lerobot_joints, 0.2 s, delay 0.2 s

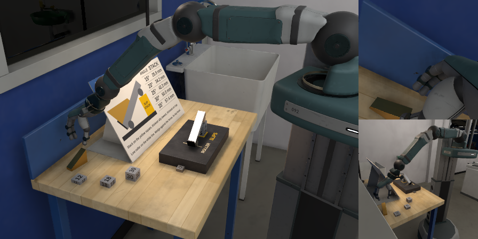R joints 72 84 52 6 13, 306 -694 961, 14 2 -99, 13 -99 0, 44, tips 15 18 124, 21 76 125, 4 77 125. Torso joints 911. Base. Camera 852 273 1596, -65 -60 -46, -69 73 2
{"j1.pos": 72.3, "j2.pos": 84.1, "j3.pos": 51.7, "j4.pos": 6.4, "j5.pos": 13.2, "grip.pos": 45, "thumb_x.pos": 14.8, "thumb_y.pos": 17.8, "thumb_z.pos": 124.0, "index_x.pos": 21.0, "index_y.pos": 76.2, "index_z.pos": 125.1, "middle_x.pos": 4.2, "middle_y.pos": 76.5, "middle_z.pos": 124.8, "t1.pos": 911.0, "forward.pos": 0.0, "left.pos": 0.0, "turn_left.pos": 0.0}

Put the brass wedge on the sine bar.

{"j1.pos": 72.2, "j2.pos": 83.9, "j3.pos": 51.9, "j4.pos": 6.2, "j5.pos": 13.2, "grip.pos": 46, "thumb_x.pos": 14.9, "thumb_y.pos": 17.5, "thumb_z.pos": 124.0, "index_x.pos": 21.0, "index_y.pos": 76.3, "index_z.pos": 125.1, "middle_x.pos": 4.2, "middle_y.pos": 76.6, "middle_z.pos": 124.8, "t1.pos": 891.0, "forward.pos": 0.3, "left.pos": 0.0, "turn_left.pos": 0.0}
